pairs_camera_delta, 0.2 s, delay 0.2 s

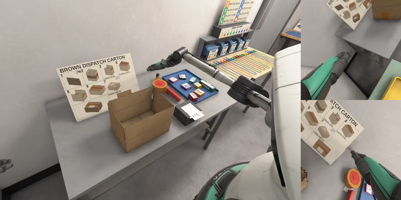R 54 -133 932, -7 74 66, -67 -53 52, 28, tips 55 104 75, 27 141 100, 4 153 102, -17 142 102, -40 123 85. L -460 270 433, -3 88 48, 21 47 -86, 30, tips 55 -104 74, 27 -144 97, 5 -153 102, -17 -145 97, -39 -123 85. Base. Camera 692, 7 -74 -66

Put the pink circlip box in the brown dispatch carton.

R: position x=+0 y=+0 z=+0 grip=+8 thumb thumb_x=+19 thumb_y=-19 thumb_z=+11 index index_x=-1 index_y=-7 index_z=+7 middle middle_x=+0 middle_y=-6 middle_z=+6 ring ring_x=+0 ring_y=-5 ring_z=+4 little little_x=+0 little_y=-1 little_z=+1 | L: position x=+0 y=+0 z=-1 thumb thumb_x=+0 thumb_y=+0 thumb_z=+1 index index_x=+0 index_y=+1 index_z=+1 ring ring_x=+0 ring_y=+0 ring_z=+0 little little_x=+0 little_y=+0 little_z=+0
